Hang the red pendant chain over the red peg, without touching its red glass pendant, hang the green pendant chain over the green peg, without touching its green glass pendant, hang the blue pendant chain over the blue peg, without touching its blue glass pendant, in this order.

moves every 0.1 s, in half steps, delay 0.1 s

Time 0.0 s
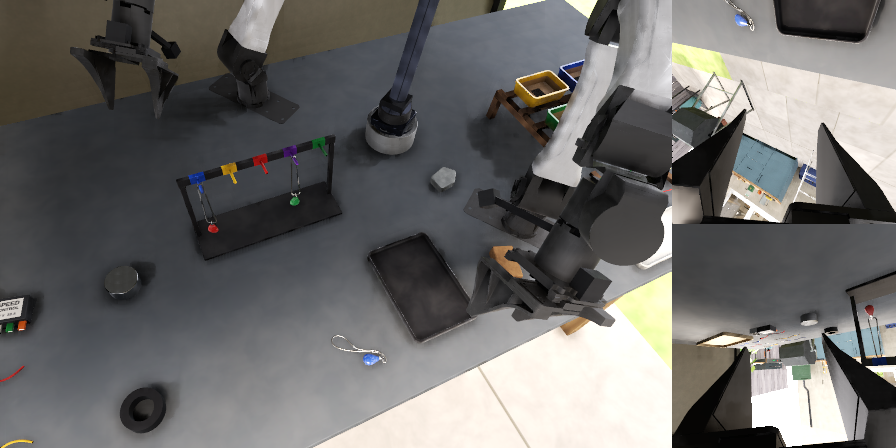C556 R419635393492571430600504493075 L553636309473587459594534510075

hold
R507494492501506497500
R519486480504516494500
R534474461507528488500
R546458444508540485460
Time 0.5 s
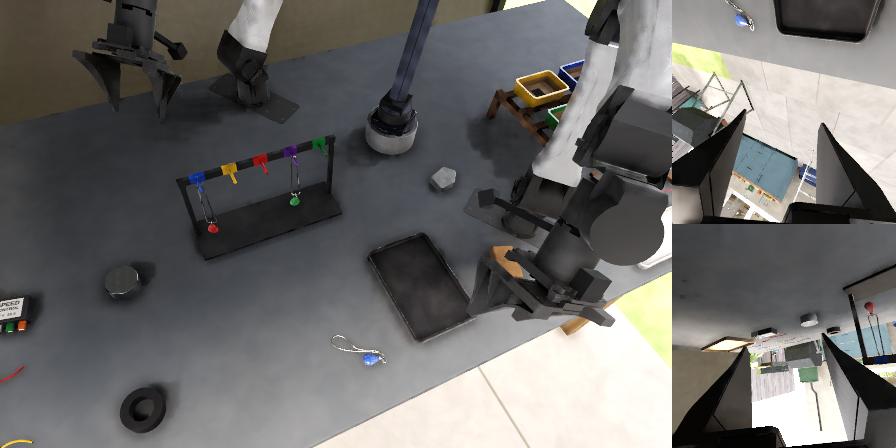C556 R423635390490575434599499484075 L553636309473587459594534510075

R554450433509548482460
R560452431512552479460
R562456432514552478471
R567456432515552475500
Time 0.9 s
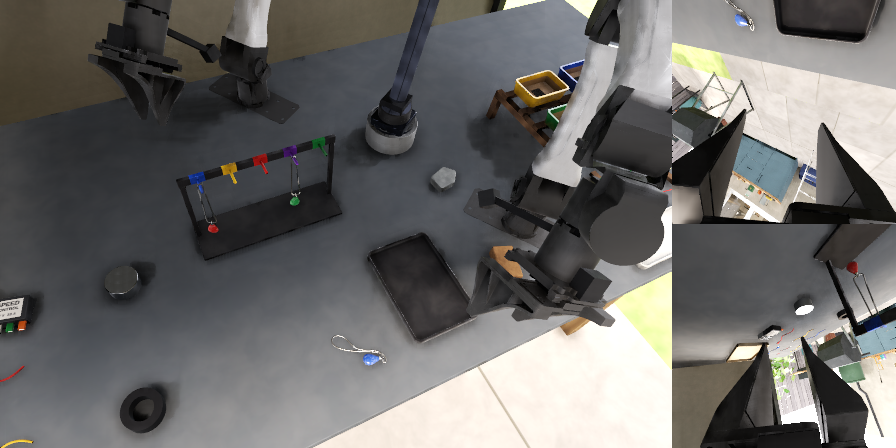C556 R434626377481582445587488453014 L553636309473587459594534510075

R567460427513552476500
R564468422514552478500
R560478422514550478500
R555488426514548478500
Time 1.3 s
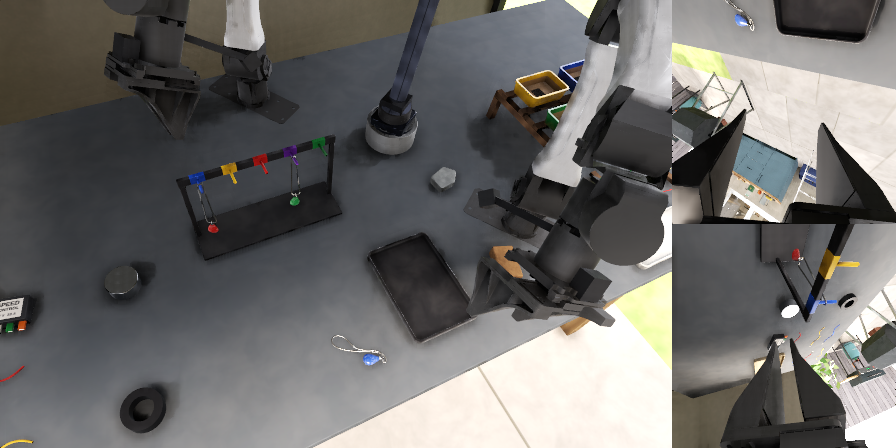C556 R447619363479589460563482425014 L553636309473587459594534510075

R544494441512540483500
R534498452509528487500
R522500467505518493500
R509502482503508496500
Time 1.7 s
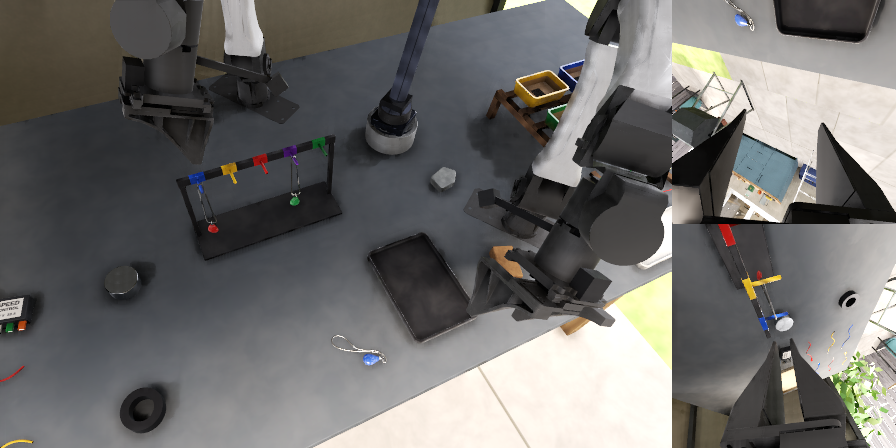C556 R454618354480593470544481412014 L553636309473587459594534510075

hold
hold
R503502496
R501510497504500498500
R497522499508500498500
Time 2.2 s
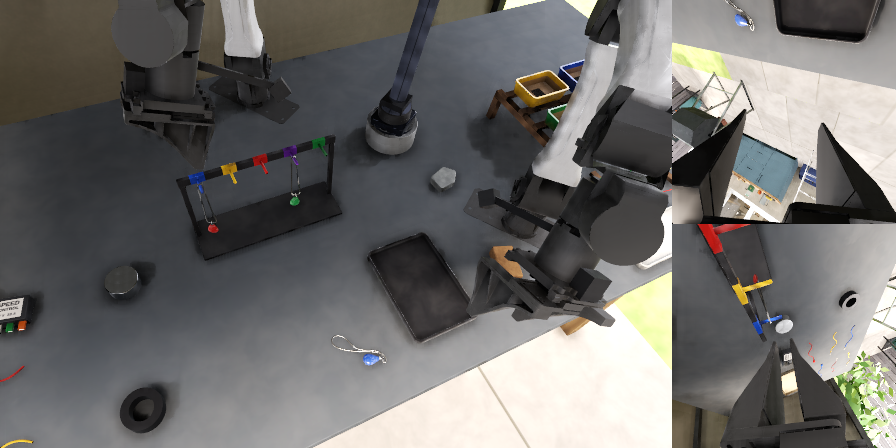C556 R454618353480594471543482412014 L553636309473587459594534510075

R496536500510498497500
R493548504512496497500
R492550506512498497500
R494548505510498497500
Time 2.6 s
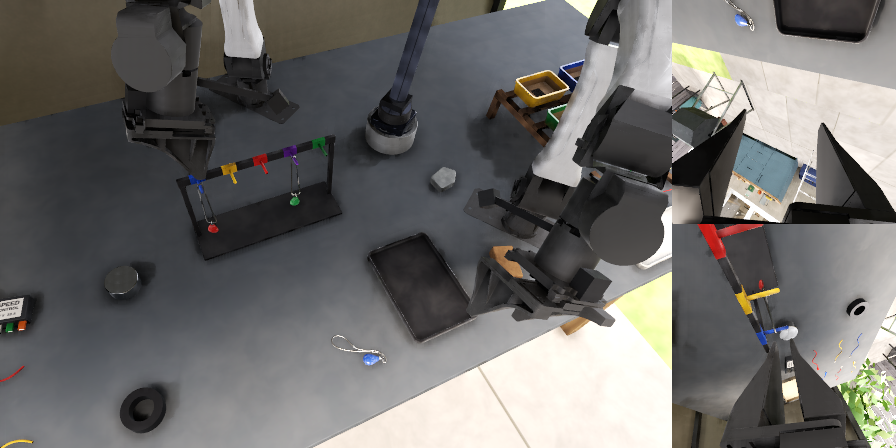C556 R453625353482595476544486411014 L553636309473587459594534510075

R497536504
R498528501
R499518498
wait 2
R499516498502500499496
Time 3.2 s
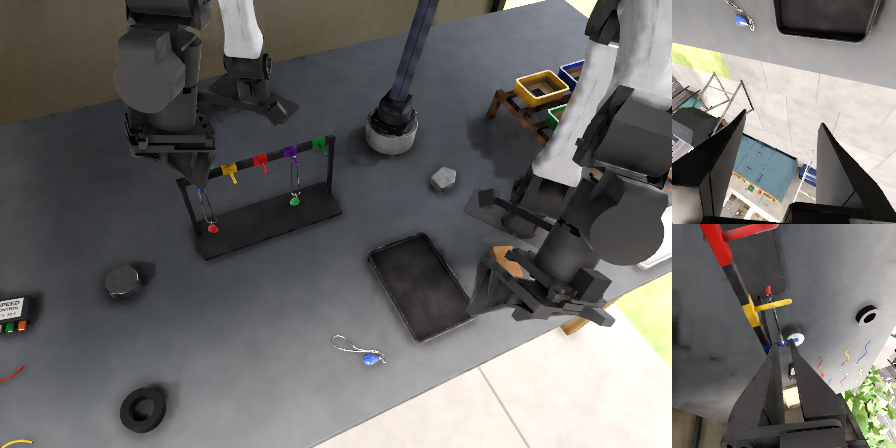C556 R453628354482596478545488411014 L553636309473587459594534510075

R499518498
hold
hold
R499518498504500498496
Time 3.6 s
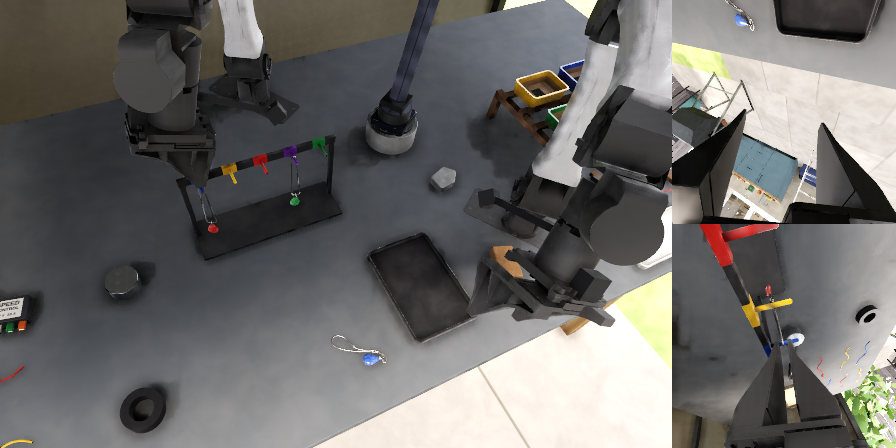C556 R453628354482596478545488411009 L553636309473587459594534510075

hold
R500516496
hold
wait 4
R500510496
